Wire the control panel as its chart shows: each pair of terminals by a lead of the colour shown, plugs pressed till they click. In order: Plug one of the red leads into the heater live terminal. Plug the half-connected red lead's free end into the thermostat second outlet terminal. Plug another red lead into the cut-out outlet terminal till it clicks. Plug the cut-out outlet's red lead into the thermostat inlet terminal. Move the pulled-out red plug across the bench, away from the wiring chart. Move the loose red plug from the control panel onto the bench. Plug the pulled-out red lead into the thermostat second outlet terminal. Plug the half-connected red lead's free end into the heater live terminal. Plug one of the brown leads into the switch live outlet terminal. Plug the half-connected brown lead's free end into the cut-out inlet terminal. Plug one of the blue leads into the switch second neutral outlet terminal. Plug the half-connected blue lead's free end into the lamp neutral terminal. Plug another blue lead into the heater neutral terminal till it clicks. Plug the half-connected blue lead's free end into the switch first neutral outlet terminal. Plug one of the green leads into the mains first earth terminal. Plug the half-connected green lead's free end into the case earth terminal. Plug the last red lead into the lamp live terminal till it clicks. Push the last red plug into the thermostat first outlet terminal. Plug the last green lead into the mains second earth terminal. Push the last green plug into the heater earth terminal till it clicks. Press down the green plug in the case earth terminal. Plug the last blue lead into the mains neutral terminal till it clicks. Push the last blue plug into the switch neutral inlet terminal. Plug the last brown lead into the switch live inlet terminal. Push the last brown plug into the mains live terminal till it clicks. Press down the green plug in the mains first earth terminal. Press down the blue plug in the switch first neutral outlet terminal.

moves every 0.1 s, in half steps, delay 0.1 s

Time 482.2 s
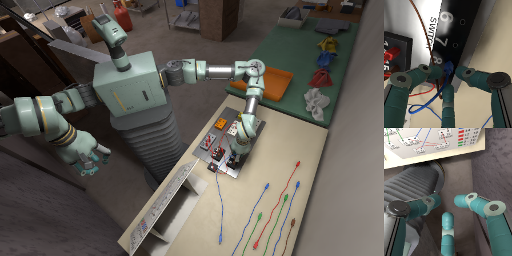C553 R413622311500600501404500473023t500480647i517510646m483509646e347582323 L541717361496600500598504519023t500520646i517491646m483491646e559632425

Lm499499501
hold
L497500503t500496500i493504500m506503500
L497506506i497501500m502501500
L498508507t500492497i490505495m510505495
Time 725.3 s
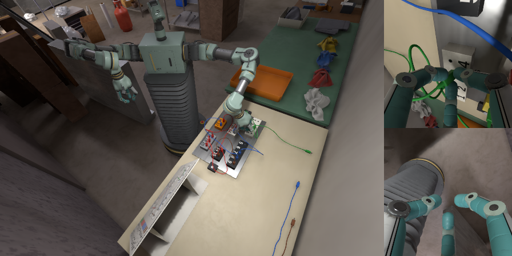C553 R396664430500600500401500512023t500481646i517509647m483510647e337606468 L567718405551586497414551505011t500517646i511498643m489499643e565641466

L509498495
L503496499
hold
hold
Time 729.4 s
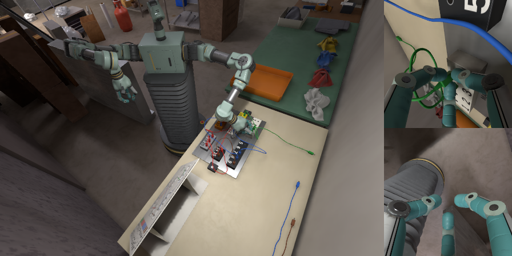C553 R396664430500600500401500512023t500481646i517509647m483510647e337606468 L568724403573568489432573499009t500514646i512496643m489497643e558644457

Lt500504502
Lt500505502
Lt500506502
Lt500505502i488504494m512504494
L508506506t500502500i496501498m504501498
L508500506501500503500t500501500i501500500m499500500
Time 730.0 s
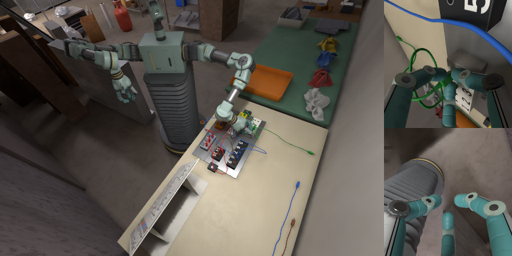C553 R396664430500600500401500512023t500481646i517509647m483510647e337606468 L568724403573568489432573499009t500514646i512496643m489497643e558644457

L509494504502500514500t500502500i501499500m498499500
L509486504504500529500t500504501i502499500m497499500
L507482503506500538500t500504501i502498500
L508478502508500545500t500504501m499499500
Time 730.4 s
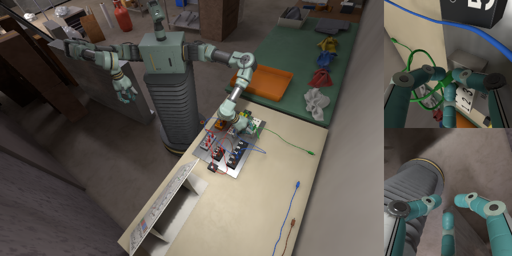C553 R396664430500600500401500512023t500481646i517509647m483510647e337606468 L569723403567574491426567500014t500516646i514495644m486496643e561643460

L504478500509502548500i501499500
L503478499509502548500t500501500m501500500
L503478499507502547500i499500500
L503478499507502547500t500501500i500499502m499498502e519512526
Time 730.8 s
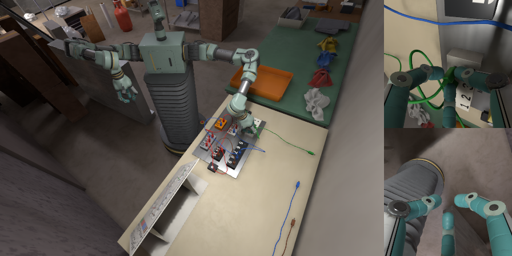C553 R396664430500600500401500512023t500481646i517509647m483510647e337606468 L570721403543590495410543503017t500519646i515494644m486495643e567643469

L504480500507502547500t500502500i502497502m497496502e516516523
L504480500506502549500i502496502m496495502
L504480500506502549500i502497501m496495502
L504480500505502546500m496495502
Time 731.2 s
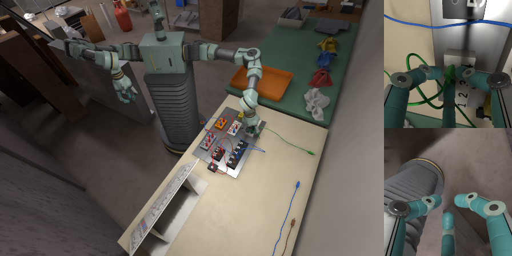C553 R396664430500600500401500512023t500481646i517509647m483510647e337606468 L570718403518598498402518505023t500521646i517491646m483492645e570645472

L503484499505502533500i501499501m497495502
Lm498495502
hold
hold
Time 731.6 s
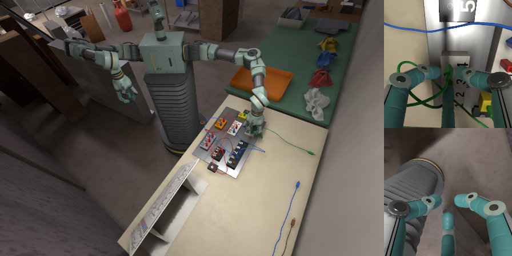C553 R396664430500600500401500512023t500481646i517509647m483510647e337606468 L570717402503600500400503507027t500521646i518490647m480488648e570646472

Lm500498500
hold
Lm501499499
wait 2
L501498507t500492500i495503500m508504500
L503500508t500490500m509506500
Lt500495500i495503500m505503500
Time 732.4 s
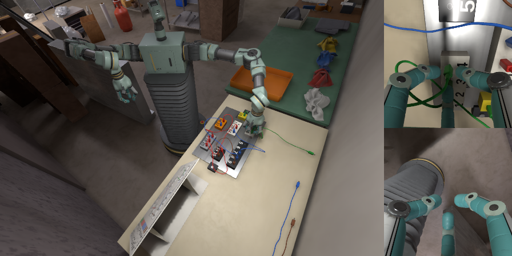C553 R396664430500600500401500512023t500481646i517509647m483510647e337606468 L570717402503600500400503507024t500519647i517490647m482489647e570646472

Lt500496500i495503500m505503500
L498498504t500497499i495503498m505503498
Lt500491495i489506493m512507493
Lt500497499i496502498m504502498
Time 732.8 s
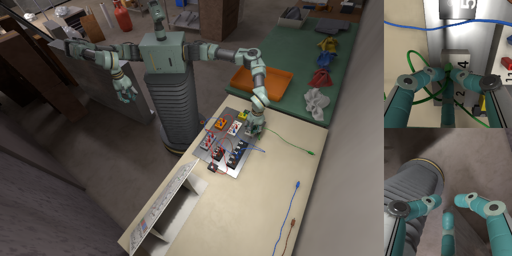C553 R396664430500600500401500512023t500481646i517509647m483510647e337606468 L570717403504600500400504507006t500511646i510495646m491495646e570646473

L497498503t500502501i501499501m499499501
Lt500498500i497502499m504502499
Lt500493496i490505494m510506494
L497500503t500491495i488507493m512507492
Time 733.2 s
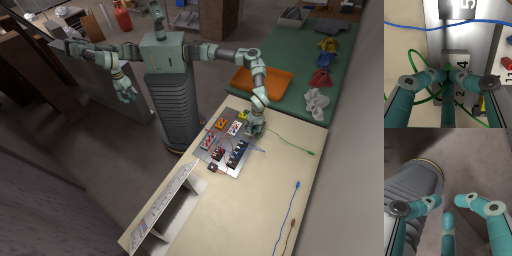C553 R396664430500600500401500512023t500481646i517509647m483510647e337606468 L570717403504600500400504507003t500510646i509495645m492496646e570646473

Lt500493497i491505495m509505495
Lt500494498i492504496m508504496
hold
Lt500495497i493504496m507504496
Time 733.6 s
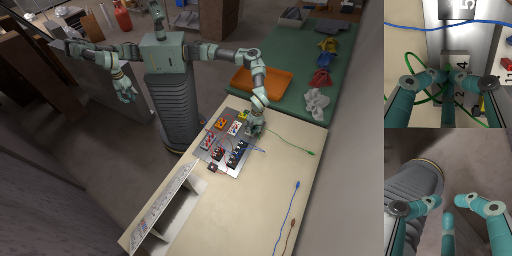C553 R396664430500600500401500512023t500481646i517509647m483510647e337606468 L570717403504600500400503507001t500509646i508495645m493496645e570646473

Lt500497498i495503497m505503497
Lt500499499i497502499m503502499
L501498503i497501499
L501500503t500497499i496502498m504502498
L501504503i496502498
L499510502t500497499
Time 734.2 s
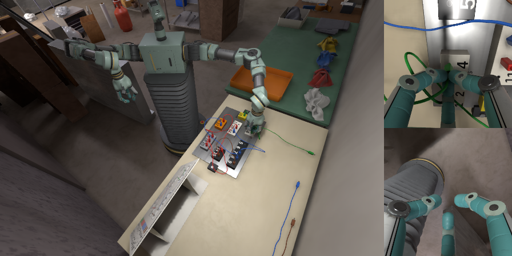C553 R396664430500600500401500512023t500481646i517509647m483510647e337606468 L570717403503600500400503507002t500509646i509496645m493496646e570646473

L498518504t500498499i497501499m503501499
L498526504
L500532504
L501534503i496502499m503502499
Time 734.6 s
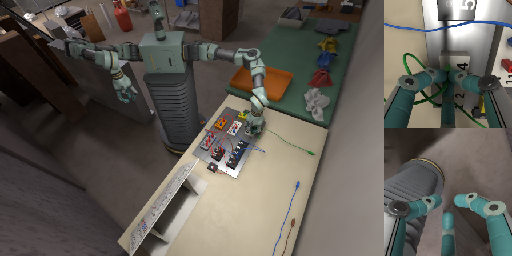C553 R396664430500600500401500512023t500481646i517509647m483510647e337606468 L570719403504600500400504507002t500509645i508495645m493496645e570647472

Lt500497499i496502499
L501520503t500495498i494503497m506503497
L501512503i493504497m507504497
L503504503t500495498
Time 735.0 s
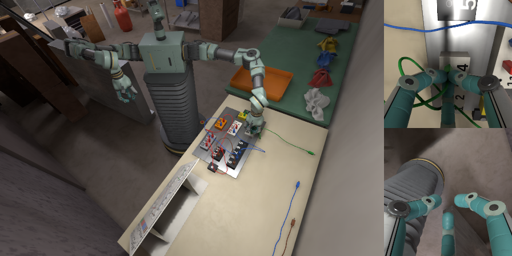C553 R396664430500600500401500512023t500481646i517509647m483510647e337606468 L570719403504600500400504506001t500509645i508495644m493496644e570647472

L503498503t500494497i492505496m508505496
L503496503
L500496504t500494497i493504496m508504496
Lt500495498i494503497m507503497
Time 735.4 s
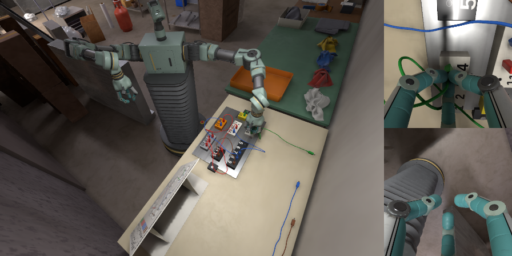C553 R396664430500600500401500512023t500481646i517509647m483510647e337606468 L570719403503600501400503507001t500509646i508496645m493497645e570647472

hold
Lm506503497
Lt500496498i495503498m505502498
Lt500497498i496502498m504502498
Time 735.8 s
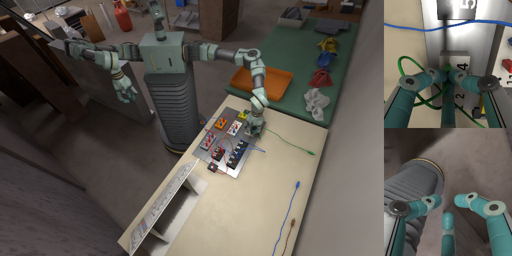C553 R396664430500600500401500512023t500481646i517509647m483510647e337606468 L570719403503600500400503507002t500509646i508496645m493496645e570647473

Lt500498499i497502499m503501499
Lt500500499i499500499m500500499
L499496502t500506501i504497501m495496501
Lt500509501i508495501m491494501
Lt500509501i508495501m491494502
Lt500505500m492495501
